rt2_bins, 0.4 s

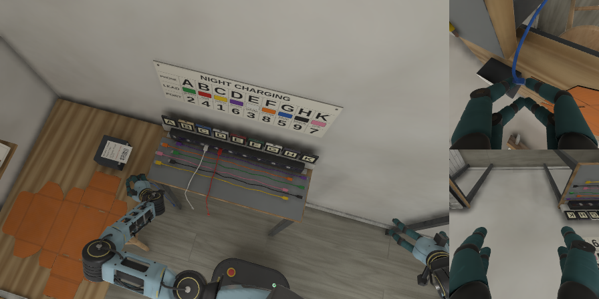R 391 -349 1230, 57 0 -82, 0 100 0, 112, tips 19 -66 131, 19 66 131, -19 66 131, -19 -66 131. L 367 620 868, 34 71 -62, -87 -1 -49, 10, tips 19 8 128, 19 -18 132, -19 -4 130, -19 7 130. Base. Camera 150 156 2227, 32 9 -94, 27 -96 0

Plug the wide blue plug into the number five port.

0 128 128 128 128 128 128 0 128 128 128 128 128 128 128 128 128 128 128 128 128 128 128 128 128 128 255 128 128 128 128 128 128 128 128 128 128 128 128 128 128 128
